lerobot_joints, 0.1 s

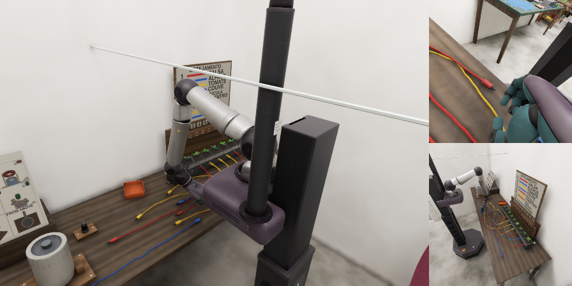R joints -3 72 6 97 143 -52 24, 378 -54 56, 11 -28 -95, -93 -37 0, 10, tips 18 29 107, 18 65 108, 6 44 74, -10 41 66, -21 39 60. Torso joints 830. Base. Camera -363 619 834, 64 -64 -43, -69 -72 3
{"j1.pos": -3.3, "j2.pos": 72.3, "j3.pos": 5.8, "j4.pos": 97.1, "j5.pos": 143.3, "j6.pos": -52.2, "j7.pos": 24.4, "grip.pos": 10, "thumb_x.pos": 17.7, "thumb_y.pos": 29.3, "thumb_z.pos": 106.5, "index_x.pos": 17.8, "index_y.pos": 65.1, "index_z.pos": 108.0, "middle_x.pos": 6.5, "middle_y.pos": 43.5, "middle_z.pos": 74.1, "ring_x.pos": -10.0, "ring_y.pos": 40.7, "ring_z.pos": 65.9, "little_x.pos": -21.0, "little_y.pos": 39.4, "little_z.pos": 59.8, "t1.pos": 830.0, "forward.pos": 0.0, "left.pos": 0.0, "turn_left.pos": 0.0}

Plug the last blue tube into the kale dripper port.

{"j1.pos": -1.5, "j2.pos": 75.1, "j3.pos": 14.7, "j4.pos": 95.8, "j5.pos": 145.3, "j6.pos": -55.5, "j7.pos": 37.0, "grip.pos": 11, "thumb_x.pos": 17.8, "thumb_y.pos": 29.3, "thumb_z.pos": 106.6, "index_x.pos": 17.8, "index_y.pos": 65.0, "index_z.pos": 108.0, "middle_x.pos": 6.5, "middle_y.pos": 43.6, "middle_z.pos": 73.5, "ring_x.pos": -10.0, "ring_y.pos": 40.7, "ring_z.pos": 65.7, "little_x.pos": -21.5, "little_y.pos": 39.5, "little_z.pos": 59.1, "t1.pos": 830.3, "forward.pos": 0.0, "left.pos": 0.1, "turn_left.pos": 0.0}
